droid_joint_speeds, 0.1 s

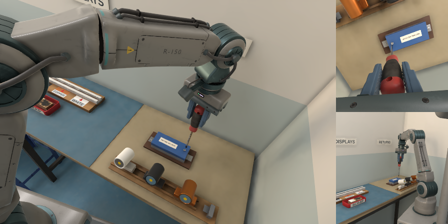R joints 32 21 -18 79 7 81 -25, 433 -366 1042, 1 0 -100, 42 91 0, 33. Torso joints 392. Camera 65 -336 1433, 67 10 -73, 27 -96 12

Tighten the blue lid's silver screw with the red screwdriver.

[0.25, -0.04, 0.37, 0.01, -0.10, 0.01, -2.00, 0.78, 0.000]
